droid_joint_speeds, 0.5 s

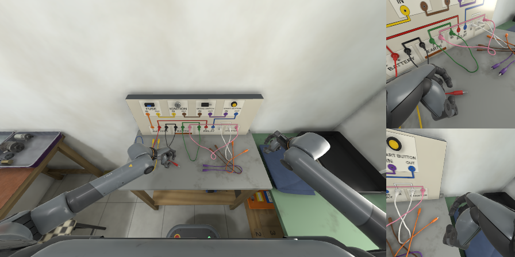R joints -19 61 -5 129 30 -61 79, 475 -350 168, 12 35 -93, 82 -56 -11, 11, tips 18 27 107, 26 65 109, 6 44 75, -13 40 67. L joints 9 51 -46 114 40 -44 46, 460 121 37, -24 -36 -90, -96 25 15, 10, tips 17 -28 108, 26 -65 109, 6 -43 75, -13 -40 67. Torso joints 747. Base. Head 0 49. Camera 129 0 699, 66 0 -75, 0 -100 0

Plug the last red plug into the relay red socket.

[0.00, 0.00, 0.00, 0.00, 0.00, 0.00, 0.00, 0.89, 0.000, 0.000, 0.000, 0.000, 0.000, 0.000, 0.000, 0.000, 0.000, 0.000, 0.000, 0.000, 0.01, -0.04, -0.02, -0.07, -0.01, 0.03, -0.02, 0.91, 0.000, 0.000, 0.000, 0.000, 0.002, 0.000, 0.000, 0.000, 0.000, 0.000, 0.000, 0.000, 0.000, 0.000, 0.000, 0.000, 0.00, 0.00]
